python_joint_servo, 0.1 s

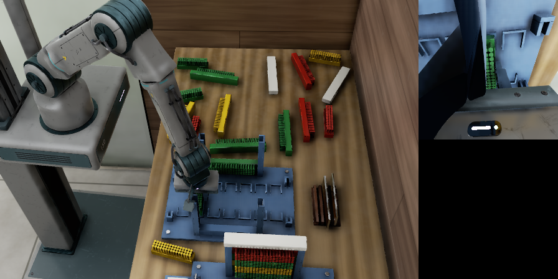R joints 25 44 -2 117 26 27 37, 452 -147 829, -1 20 -98, -100 -7 0, 24. Torso joints 565. Base. Camera 637 -889 1928, -13 65 -75, 99 15 -4
arm.servo_j([0.428, 0.773, -0.031, 2.040, 0.445, 0.473, 0.639])
arm.gripper.move(0.024)
torso.move(0.565)
base.move(0.000, 0.000, 0.000)

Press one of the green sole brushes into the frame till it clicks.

arm.servo_j([0.424, 0.802, -0.027, 2.036, 0.450, 0.446, 0.638])
arm.gripper.move(0.000)
torso.move(0.564)
